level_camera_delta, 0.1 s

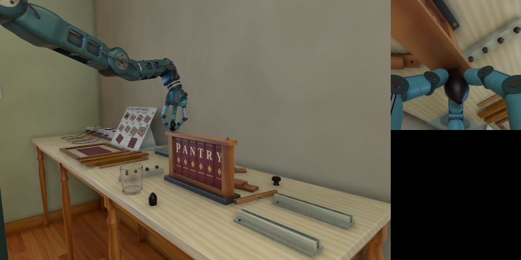R -98 125 1136, -16 97 16, -89 -22 41, 21, tips 0 -18 152, 17 10 151, -17 10 152. Base. Camera 364, 0 13 99, 100 2 0

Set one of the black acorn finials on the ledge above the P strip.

R498500501505563504486t500513494i487492493m515489491 B500500500
